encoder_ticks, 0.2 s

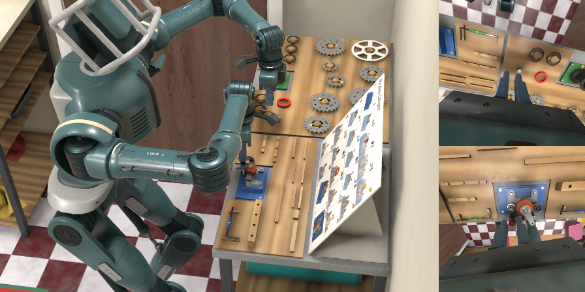R joints 96 13 -93 103 -84 87 -100, 377 22 86, 0 -1 -100, 17 -99 0, 19. L joints 93 55 -85 111 -86 96 -124, 426 233 111, -1 0 -100, 1 100 0, 13. Torso joints 363. Base. Camera 630 -1411 1428, -16 73 -67, 98 17 -5
3142,2190,985,3215,1087,3037,909,19,3102,2669,1076,3308,1071,3140,636,13,363,0,0,2048

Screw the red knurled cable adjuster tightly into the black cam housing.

3142,2190,985,3214,1087,3037,913,7,3102,2669,1076,3308,1072,3140,636,13,363,0,0,2048
